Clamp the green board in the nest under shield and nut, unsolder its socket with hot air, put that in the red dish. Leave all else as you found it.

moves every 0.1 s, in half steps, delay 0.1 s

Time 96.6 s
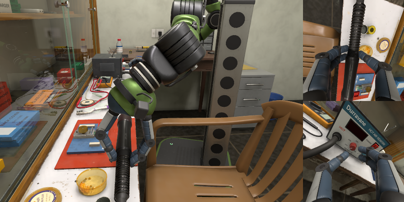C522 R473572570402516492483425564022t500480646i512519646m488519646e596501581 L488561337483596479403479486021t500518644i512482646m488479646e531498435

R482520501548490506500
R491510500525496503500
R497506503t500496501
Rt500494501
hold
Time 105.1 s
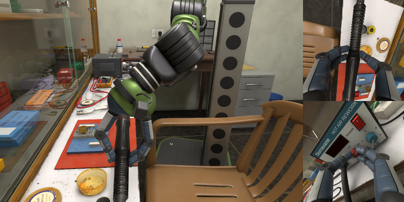C522 R465572568401514491503570571007t500490643i512514646m488514646e571507583 L488561337483596479403479486021t500520645i512483645m488481645e531497435

Rt500499500i500501500m500501500
Rt500498500i500503500m500502500
Rt500498500i500504500m500503500
Rt500498500
hold
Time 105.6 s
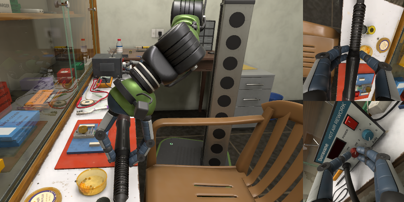C522 R465572568401514491506578563013t500486643i512516646m488517647e570507584 L488561337483596479403479486021t500520645i512483645m488481645e531498435

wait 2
R502500501m500500499
Rt500501499
hold
Rm500501500
hold
Lm500526489
R505500502
R513500501
R523500504504500502500m500502501
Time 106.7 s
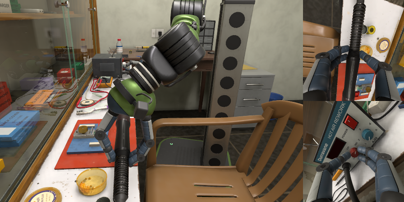C522 R465572568401514491506578563015t500485643i512518647m488518646e570507584 L488561337483596479403480486021t500520645i512483645m488481645e531497435

R533500509514498502500
R533498515535494505500
R525500522567490507500t500498501
R513500526595486508500t500496502i500501500
R505502528610484509500t500495502
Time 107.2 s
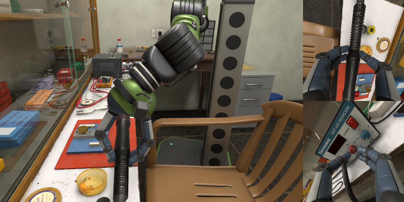C522 R470572570401514491503566575016t500485643i512518647m488519647e576506582 L488561337483596479403479486021t500520645i512483645m488481645e531498435

R499502530616484511500t500496502
R499502530617484509500
R499502530617484509500
R499502530617484509500
R499502530617484509500
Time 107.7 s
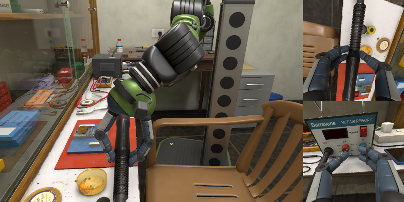C522 R470573575401513491490490599022t500480645i512519647m488519647e583505577 L488561337483596479403480486021t500520645i512483645m488481645e531497435

R497502530617484509500
R491502524604486508500
R478500519574490505500
R469500510542494504500
R469500506
